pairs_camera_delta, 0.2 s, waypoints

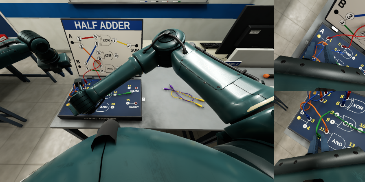R -248 66 494, -40 15 90, 75 -50 42, 11. L -381 -96 535, -13 34 93, 93 -28 24, 30. Base. Head -13 50. Camera 533, 0 -64 -77

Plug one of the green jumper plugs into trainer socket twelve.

R: position x=-2 y=+9 z=+9 rotation rx=+0.0 ry=-0.3 rz=-0.8 grip=-11 | L: position x=+0 y=+0 z=+0 | base forward=+0 left=+0 turn_left=+0.0
